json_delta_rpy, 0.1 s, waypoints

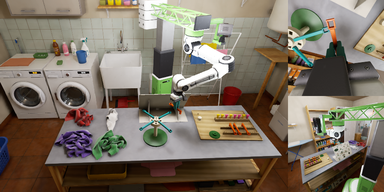R 607 -306 241, 0 0 -100, -14 99 0, 9. Base. Camera 1477 -1005 1074, -74 37 -56, 44 90 0

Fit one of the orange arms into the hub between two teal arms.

{"arm": {"position": {"x": -48.5, "y": -98.7, "z": 10.0}, "rotation": {"roll": -0.3, "pitch": -0.1, "yaw": -35.6}, "grip": 0.00}, "base": {"forward": 0.1, "left": 0.0, "turn_left": -0.1}}
